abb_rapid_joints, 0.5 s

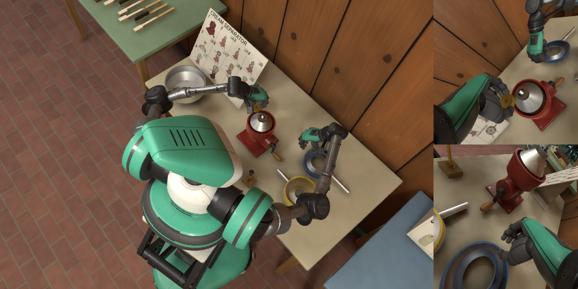R joints 59 32 -38 65 75 -90 -73, 575 -232 72, -2 -17 -98, 2 98 -17, 21, tips 15 29 124, 21 65 126, 4 65 125, -13 66 122, -28 68 109. L joints 71 34 -54 111 52 -83 31, 522 31 248, 3 0 -100, -85 53 -3, 30, tips 15 -25 124, 21 -70 125, 4 -71 125, -12 -66 121, -28 -67 110. Torso joints 214. Base. Camera -248 -277 1502, 38 25 -89, 56 -83 1
T_ROB_R: MoveAbsJ [59.1,32.3,-38.2,64.9,74.6,-89.6,-72.5], vmax, fine, tool0;
T_ROB_R: g_MoveTo 21.3;
T_ROB_R: Set_thumb [14.8,28.8,124.3];
T_ROB_R: Set_index [21.3,65.0,125.7];
T_ROB_R: Set_middle [4.1,65.3,125.1];
T_ROB_R: Set_ring [-12.5,66.0,122.0];
T_ROB_R: Set_little [-27.8,68.0,109.5];
T_ROB_L: MoveAbsJ [71.4,33.6,-53.9,111.5,52.1,-83.4,30.7], vmax, fine, tool0;
T_ROB_L: g_MoveTo 30.0;
T_ROB_L: Set_thumb [15.0,-25.4,123.7];
T_ROB_L: Set_index [21.3,-69.8,124.8];
T_ROB_L: Set_middle [3.5,-71.1,124.8];
T_ROB_L: Set_ring [-12.5,-65.8,121.4];
T_ROB_L: Set_little [-27.8,-67.2,109.6];
Set_torso [214.3];
Set_base [0.0,0.0,0.0];

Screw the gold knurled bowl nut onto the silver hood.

T_ROB_R: MoveAbsJ [59.1,32.3,-38.2,64.8,74.7,-89.6,-72.6], vmax, fine, tool0;
T_ROB_R: g_MoveTo 21.5;
T_ROB_R: Set_thumb [14.6,28.7,124.4];
T_ROB_R: Set_index [21.3,65.2,125.8];
T_ROB_R: Set_middle [4.1,65.4,125.2];
T_ROB_R: Set_ring [-12.6,65.9,122.0];
T_ROB_R: Set_little [-27.7,67.9,109.4];
T_ROB_L: MoveAbsJ [72.0,31.0,-55.0,110.5,50.8,-84.2,32.4], vmax, fine, tool0;
T_ROB_L: g_MoveTo 15.5;
T_ROB_L: Set_thumb [16.3,-42.1,119.4];
T_ROB_L: Set_index [20.8,-58.7,122.0];
T_ROB_L: Set_middle [3.9,-65.8,123.8];
T_ROB_L: Set_little [-27.7,-67.7,109.5];
